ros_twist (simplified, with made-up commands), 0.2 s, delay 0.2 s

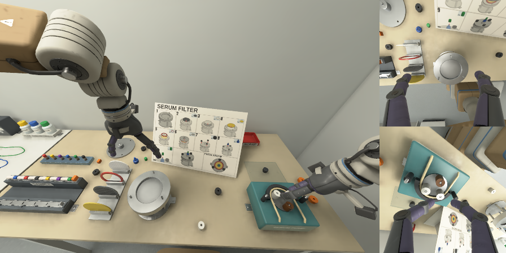R 303 -302 143, 15 27 -95, -48 86 17, 32, tips 0 -25 145, 0 24 146. L 363 190 230, 0 0 -100, 0 -100 0, 126, tips 0 75 146, 0 -74 147. Base. Camera 109 3 554, 78 4 -63, 4 -100 0

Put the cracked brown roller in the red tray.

right_twist: {linear: {x: -0.036, y: -0.017, z: -0.028}, angular: {x: -0.45, y: 0.38, z: -0.86}}
right_gripper: {position: 0.032}
right_thumb: {thumb_x: 0.000, thumb_y: 0.000, thumb_z: 0.000}
right_index: {index_x: 0.000, index_y: 0.000, index_z: 0.000}
left_twist: {linear: {x: -0.002, y: 0.000, z: 0.001}, angular: {x: 0.00, y: 0.00, z: 0.00}}
left_gripper: {position: 0.126}
left_thumb: {thumb_x: 0.000, thumb_y: 0.000, thumb_z: 0.000}
left_index: {index_x: 0.000, index_y: 0.000, index_z: 0.000}
cmd_vel: {linear: {x: 0.000, y: 0.000}, angular: {z: 0.00}}
